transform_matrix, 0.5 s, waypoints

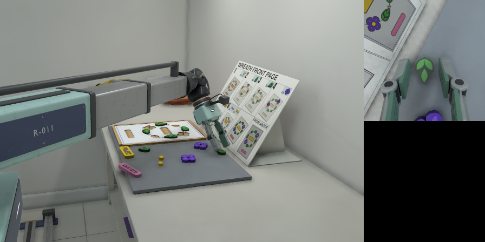R 722 497 44, 28 -50 -82, -87 -49 0, 36. Base. Camera 253 -558 476, 29 91 -30, 95 -30 2
matrix: 0.400 -0.874 0.277 0.722 -0.717 -0.487 -0.498 0.497 0.570 0.000 -0.821 0.044; gripper: 0.036
base: 0.000 0.000 0.000

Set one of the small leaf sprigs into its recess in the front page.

matrix: 0.399 -0.874 0.277 0.725 -0.718 -0.486 -0.499 0.492 0.570 0.000 -0.821 0.034
base: 0.000 -0.001 0.000
